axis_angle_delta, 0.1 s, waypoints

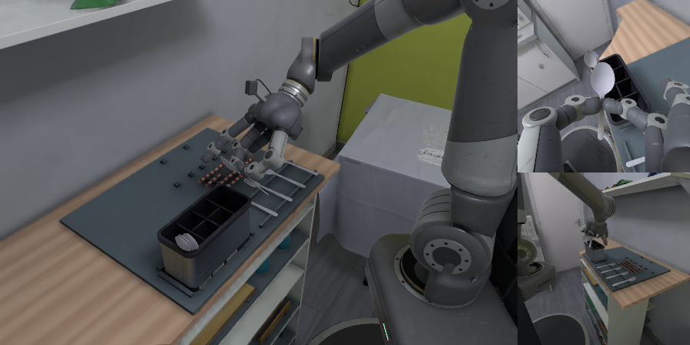R 417 -154 203, 54 59 -60, 53 -79 -31, 0, tips 0 -15 158, 30 94 176, 0 8 161, -30 99 175. Base. Camera 404 475 681, -3 -80 -60, -100 2 2

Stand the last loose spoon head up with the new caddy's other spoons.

position: 4.5 7.4 1.6; rotation: 0.01 -0.86 0.51 18.0; thumb: 0.0 0.5 -0.3; index: 0.0 0.0 0.0; middle: 0.0 -0.8 -0.5; ring: 0.0 0.0 0.0
base: 0.0 0.0 0.0
